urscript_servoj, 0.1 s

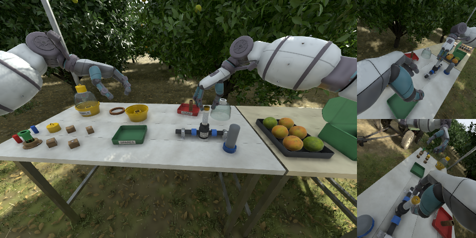R joints 137 45 -87 85 123 -75 -49, 799 -153 178, 2 -1 -100, 3 100 -1, 33, tips 21 32 153, 34 85 155, 9 85 154. L joints 114 54 -51 87 117 -78 16, 773 234 256, -37 -57 -74, -84 54 1, 60, tips 21 -18 153, 34 -98 154, 9 -98 154. Torso joints 265. Base. Head -1 30. Camera 273 -3 417, 86 -2 -51, -3 -100 0
servoj([2.3944, 0.7818, -1.5269, 1.4812, 2.1425, -1.3041, -0.8561]) # right
rq_move(185) # right
set_thumb([0.021, 0.032, 0.153]) # right
set_index([0.034, 0.085, 0.155]) # right
set_middle([0.009, 0.085, 0.154]) # right
servoj([1.9859, 0.9501, -0.8834, 1.5204, 2.0396, -1.3639, 0.2731]) # left
rq_move(127) # left
set_thumb([0.021, -0.018, 0.153]) # left
set_index([0.034, -0.098, 0.154]) # left
set_middle([0.009, -0.098, 0.154]) # left
set_torso([0.265])
set_base([0.000, 0.000, 0.0000])
set_head([-0.0252, 0.5297])

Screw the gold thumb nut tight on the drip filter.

servoj([2.3748, 0.7491, -1.5092, 1.4228, 2.1863, -1.3851, -0.9688]) # right
rq_move(217) # right
set_thumb([0.021, 0.041, 0.153]) # right
set_index([0.034, 0.076, 0.155]) # right
set_middle([0.009, 0.077, 0.154]) # right
servoj([1.9835, 0.9520, -0.8878, 1.5215, 2.0422, -1.3585, 0.2698]) # left
set_thumb([0.022, -0.017, 0.153]) # left
set_torso([0.268])
set_base([0.000, 0.000, 0.0001])
set_head([-0.0225, 0.5290])
